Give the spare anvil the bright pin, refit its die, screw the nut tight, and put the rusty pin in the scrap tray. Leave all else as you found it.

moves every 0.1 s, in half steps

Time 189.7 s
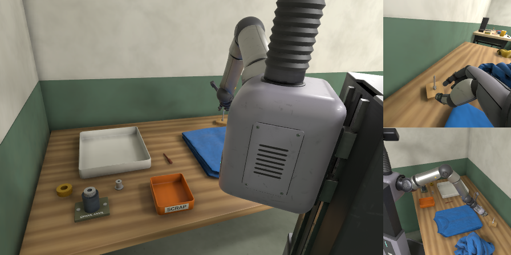C525 R545604532467573559587500549012t512522605i513556605m505537562r492534556e545513451

R539540549510500505500
R522524526
hold
R502502500
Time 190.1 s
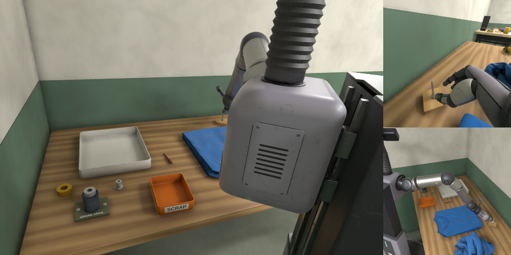C525 R551610538465570562587500549012t512522605i513556605m505537562r492534556e551521454

hold
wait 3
R498498498
R496498498
hold
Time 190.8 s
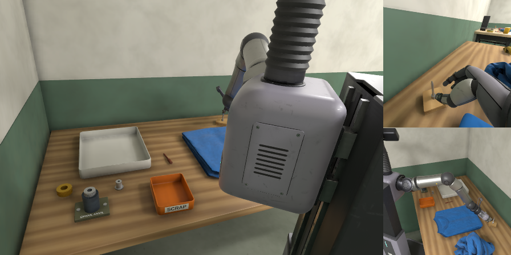C525 R550610538465570562587500549012t512522605i513556605m505537562r492534556e551522454

hold
hold
R498506500
R500518504
